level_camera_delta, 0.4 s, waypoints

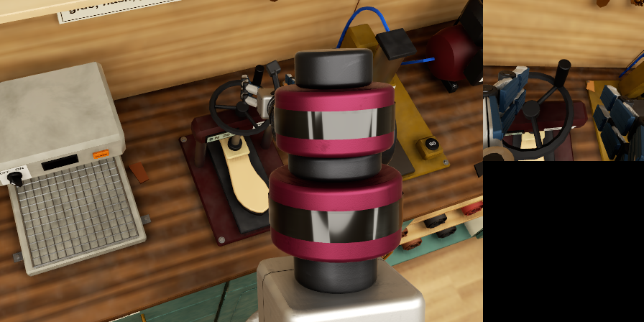R 183 1081 795, -9 61 79, 99 0 11, 90. Camera 1430, 10 87 48, 99 -11 0

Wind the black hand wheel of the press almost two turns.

R506458442500500500500
